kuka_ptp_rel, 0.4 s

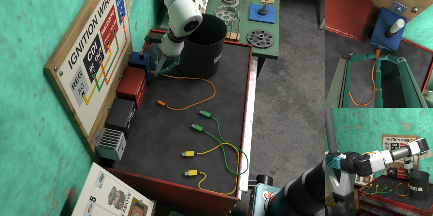R joints 103 33 -121 77 -89 56 -38, 687 -173 64, 32 -2 -95, -11 -99 -1, 5, tips 0 -18 197, 0 2 199, -6 1 199. Torso joints 488. Camera 457 484 857, 17 -53 -83, -96 -29 -1

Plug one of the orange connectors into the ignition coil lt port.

PTP_REL {A1 -1.50, A2 -1.08, A3 0.81, A4 -4.01, A5 1.32, A6 0.01, A7 -3.03}
GRIP(81.1)
SET_index({index_x 0.4, index_y -1.0, index_z -1.2})
SET_middle({middle_x 0.9, middle_y -1.1, middle_z -1.0})
